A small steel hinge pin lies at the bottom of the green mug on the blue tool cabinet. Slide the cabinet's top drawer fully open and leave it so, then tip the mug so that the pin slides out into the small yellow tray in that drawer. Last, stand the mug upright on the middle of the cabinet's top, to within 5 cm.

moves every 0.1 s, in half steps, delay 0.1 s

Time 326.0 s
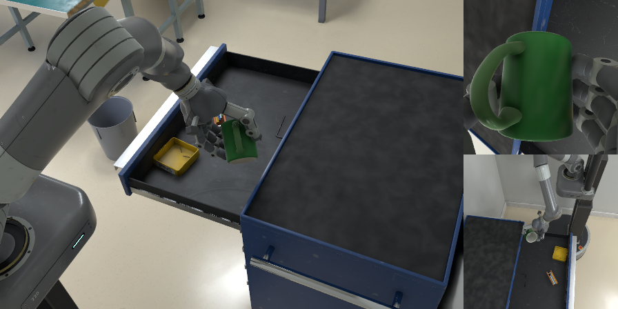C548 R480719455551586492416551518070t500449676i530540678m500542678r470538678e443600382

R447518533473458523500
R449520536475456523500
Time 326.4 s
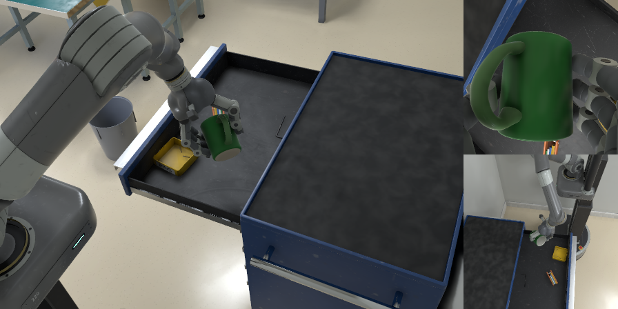C548 R468723463538592488409535480070t500449676i530540678m500542678r470538678e444604389

R454532530475458521500e512540548
R456536529475456521500
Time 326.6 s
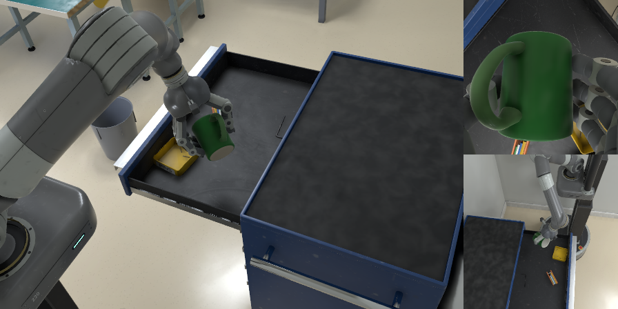C548 R463727467532594485411524462070t500449676i530540678m500542678r470538678e445608394

R460540527475456521500
R462544525475456519500
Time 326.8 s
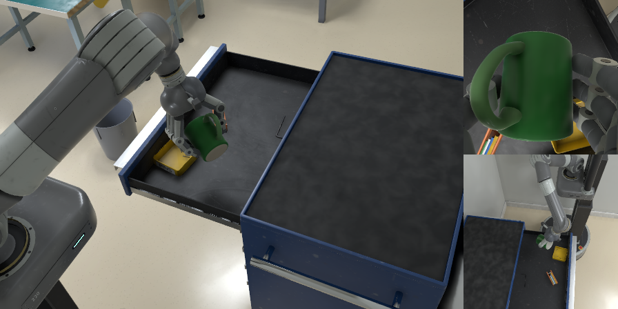C548 R458731470527594481417512446070t500449676i530540678m500542678r470538678e446613400

R467546522478460517500
R471542518480464516500
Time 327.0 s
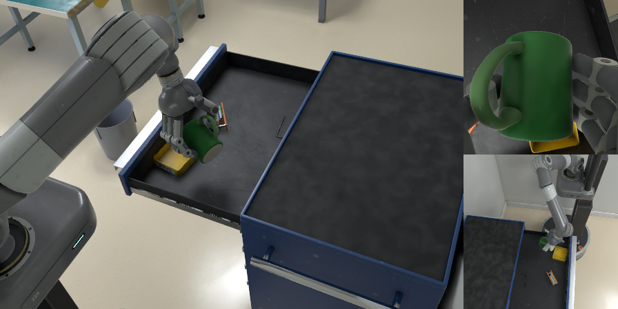C548 R454736473523594476427500432070t500449676i530540678m500542678r470538678e446617407

R480534514484470512500
R487524508489480509500
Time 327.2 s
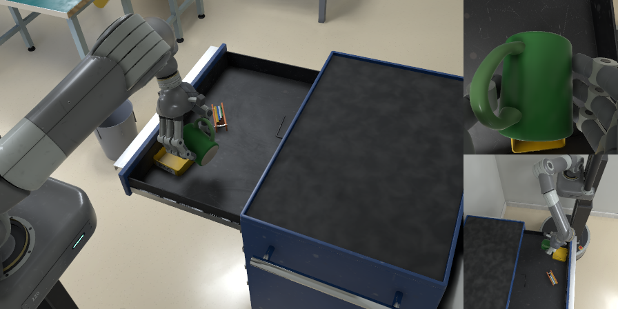C548 R451741475520594471437490423070t500449676i530540678m500542678r470538678e445622413

R494512503496490503500
R498502500
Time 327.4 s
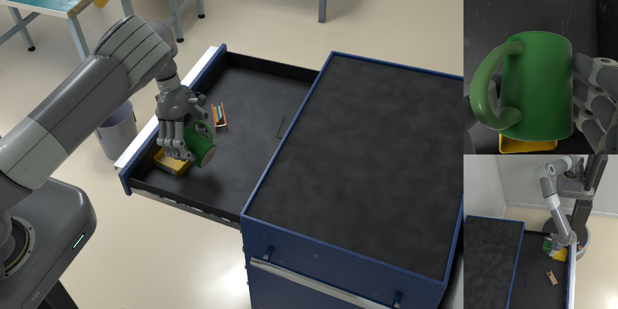C548 R449744476519593468445484418070t500449676i530540678m500542678r470538678e444625416

hold
hold
